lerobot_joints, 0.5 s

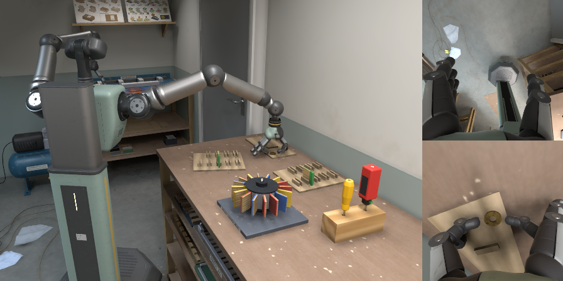R joints -19 119 -50 61 -27 54 -16, 249 -844 12, 0 0 -100, -20 98 0, 41, tips 0 -31 129, 23 100 132, 0 28 130, -23 102 130. L joints 141 12 -143 65 -84 59 -148, 606 235 277, 1 0 -100, 0 -100 0, 126, tips 0 76 145, 23 -74 147, 0 -74 147, -23 -74 147. Torso joints 632. Base. Camera -1366 -728 678, 93 11 -35, 12 -99 -1
{"right_j1.pos": -19.4, "right_j2.pos": 118.6, "right_j3.pos": -50.3, "right_j4.pos": 61.3, "right_j5.pos": -27.2, "right_j6.pos": 53.6, "right_j7.pos": -15.7, "right_grip.pos": 33, "right_thumb_x.pos": 0.0, "right_thumb_y.pos": -30.7, "right_thumb_z.pos": 129.1, "right_index_x.pos": 23.0, "right_index_y.pos": 99.6, "right_index_z.pos": 131.9, "right_middle_x.pos": 0.0, "right_middle_y.pos": 28.4, "right_middle_z.pos": 130.3, "right_ring_x.pos": -23.0, "right_ring_y.pos": 101.7, "right_ring_z.pos": 130.1, "left_j1.pos": 141.0, "left_j2.pos": 12.3, "left_j3.pos": -143.1, "left_j4.pos": 65.3, "left_j5.pos": -83.6, "left_j6.pos": 58.9, "left_j7.pos": -148.1, "left_grip.pos": 100, "left_thumb_x.pos": 0.0, "left_thumb_y.pos": 75.7, "left_thumb_z.pos": 144.9, "left_index_x.pos": 23.0, "left_index_y.pos": -74.1, "left_index_z.pos": 146.5, "left_middle_x.pos": 0.0, "left_middle_y.pos": -74.1, "left_middle_z.pos": 146.5, "left_ring_x.pos": -23.0, "left_ring_y.pos": -74.1, "left_ring_z.pos": 146.5, "t1.pos": 631.9, "forward.pos": 0.0, "left.pos": 0.0, "turn_left.pos": 0.0}

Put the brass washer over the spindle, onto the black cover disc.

{"right_j1.pos": -20.3, "right_j2.pos": 118.0, "right_j3.pos": -49.7, "right_j4.pos": 60.8, "right_j5.pos": -27.0, "right_j6.pos": 53.6, "right_j7.pos": -15.6, "right_grip.pos": 27, "right_thumb_x.pos": 0.0, "right_thumb_y.pos": -25.5, "right_thumb_z.pos": 128.8, "right_index_x.pos": 23.0, "right_index_y.pos": 102.6, "right_index_z.pos": 128.9, "right_middle_x.pos": 0.0, "right_middle_y.pos": 23.6, "right_middle_z.pos": 130.2, "right_ring_x.pos": -23.0, "right_ring_y.pos": 103.1, "right_ring_z.pos": 129.1, "left_j1.pos": 141.0, "left_j2.pos": 12.2, "left_j3.pos": -143.1, "left_j4.pos": 65.2, "left_j5.pos": -83.6, "left_j6.pos": 59.0, "left_j7.pos": -148.1, "left_grip.pos": 100, "left_thumb_x.pos": 0.0, "left_thumb_y.pos": 75.7, "left_thumb_z.pos": 144.9, "left_index_x.pos": 23.0, "left_index_y.pos": -74.1, "left_index_z.pos": 146.5, "left_middle_x.pos": 0.0, "left_middle_y.pos": -74.1, "left_middle_z.pos": 146.5, "left_ring_x.pos": -23.0, "left_ring_y.pos": -74.1, "left_ring_z.pos": 146.5, "t1.pos": 631.9, "forward.pos": 0.1, "left.pos": 0.0, "turn_left.pos": 0.0}
